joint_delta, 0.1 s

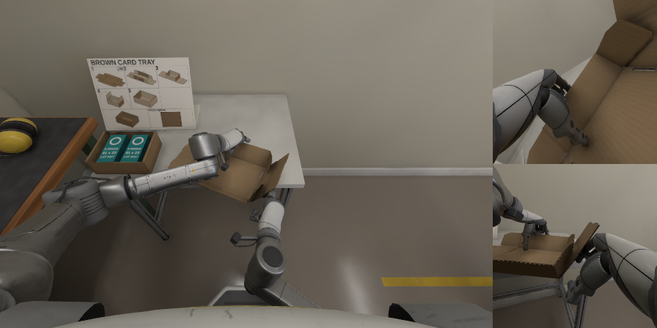R joints -9 14 -58 112 -65 -68 109, 438 -42 31, 62 26 -75, 73 -55 41, 27, tips 15 21 122, 17 81 123, 7 47 80, -11 43 71. L joints 41 34 -65 95 11 -37 36, 682 34 33, 36 -7 -93, -64 71 -30, 70, tips 9 8 133, 16 -110 135, 7 -47 80, -11 -43 71. Torso joints 757. Base. Head 0 52. Camera 124 1 649, 62 0 -79, 0 -100 0

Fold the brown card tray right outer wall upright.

R513454497469487481492500t500499500i500500500m500500500r500500500 L467485521473461546509498t501498501i500499500m500500500 T499 B500500500
